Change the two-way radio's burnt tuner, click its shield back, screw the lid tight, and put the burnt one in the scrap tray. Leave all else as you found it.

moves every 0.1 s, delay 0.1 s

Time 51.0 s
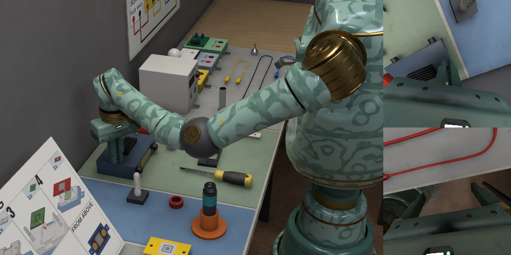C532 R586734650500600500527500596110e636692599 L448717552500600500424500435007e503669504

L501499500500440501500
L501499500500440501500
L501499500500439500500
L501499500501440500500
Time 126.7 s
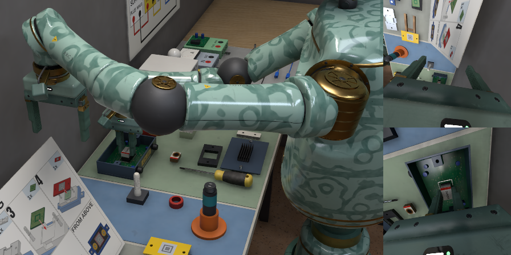C532 R453722567500600500404500529022e525664571 L431657489500600500405500530097e484613440

R501504500
R501505500
R501506500
R501507500
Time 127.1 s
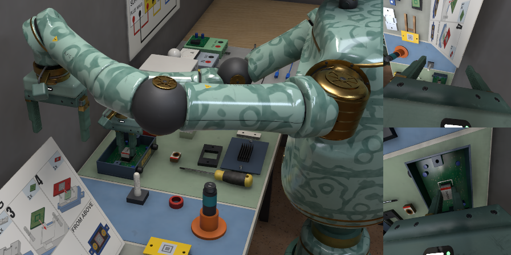C532 R453722567500600500404500529022e525664571 L431657489500600500405500530097e484613440

R501509500
R501510500
R501511500
R501512500
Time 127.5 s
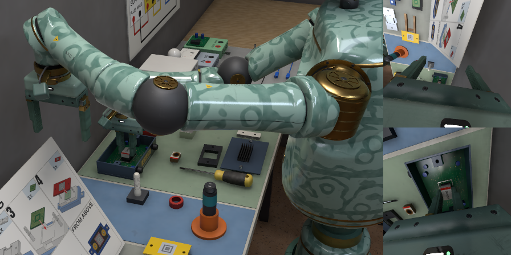C532 R453722567500600501404500529022e525664571 L432657488500600500405500530097e484613440

R501513500
R501514500
R501516500
R500501500
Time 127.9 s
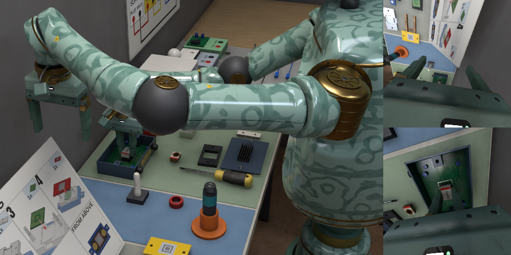C532 R453722567500600501404499529022e525663571 L432657488500600500405500530097e484613440

hold
hold
hold
hold
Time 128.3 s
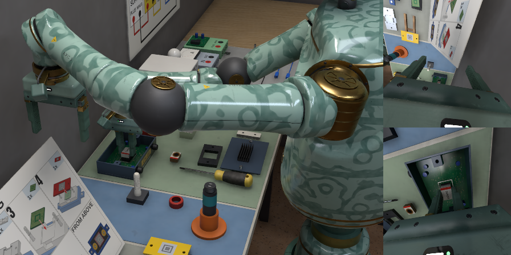C532 R453722567501600500404501529022e525664571 L431657489500600500405500530097e484613440

hold
R501500500
R501499500
hold
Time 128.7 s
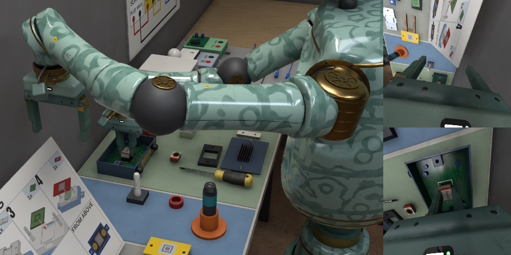C532 R453722567500600500404500529022e525664571 L431657489500600500405500530097e484613440

hold
hold
hold
L501500500
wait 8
R501501500
R501502500
R501503500
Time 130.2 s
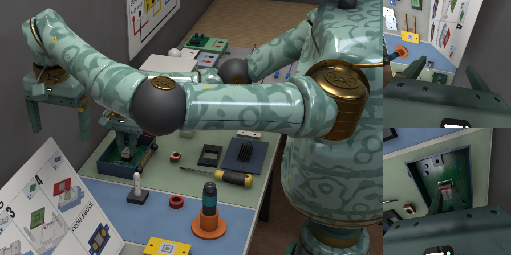C532 R453722567500600500404500529022e525664571 L431657489500600500405500530097e484613440

R501504500
R501506500
R501507500
R501508500
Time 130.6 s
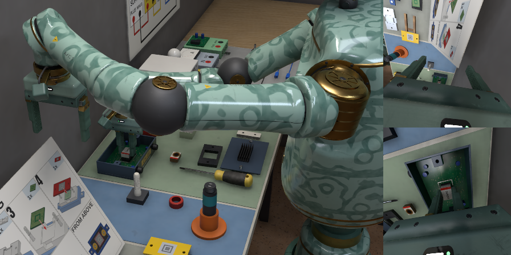C532 R453722567500600500404500529022e525664571 L431657489500600500405500530097e484613440

R501509500
R501510500
R501511500
R502512500
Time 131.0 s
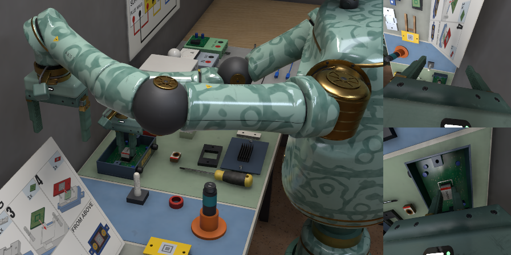C532 R453722567500600501404500529022e525664571 L432657489500600500405500530097e484613440

R502514500
R502515500
R499501500500500500500
R500501500500500499500
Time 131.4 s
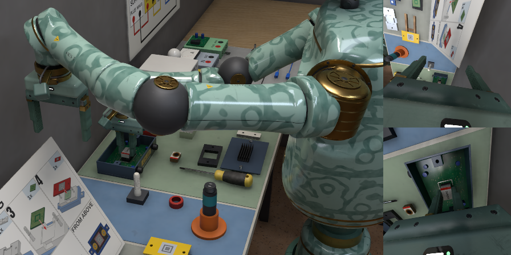C532 R453722567499600501404499529022e525664571 L432657488500600500405500530097e484613440

hold
hold
hold
hold
